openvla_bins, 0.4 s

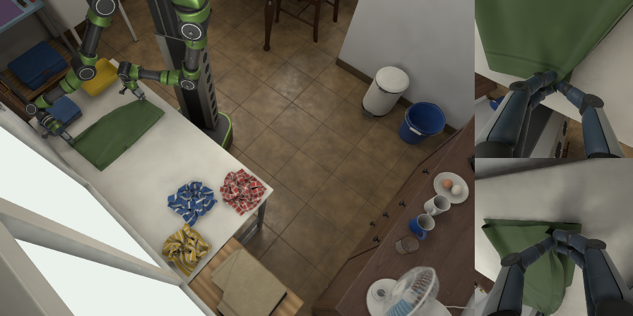R -916 -92 1781, 37 61 70, -69 -32 64, 0, tips 0 -7 141, 12 7 144, -12 8 144. L -563 -350 1892, 33 59 73, -73 -33 60, 0, tips 0 8 145, 12 -4 147, -12 -3 147. Base. Camera 1827, -3 -42 -91

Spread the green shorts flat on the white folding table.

128 128 128 128 128 128 68 128 106 135 128 146 133 128 146 132 128 128 128 128 128 128 70 128 155 136 128 102 134 128 101 134 128 128 128
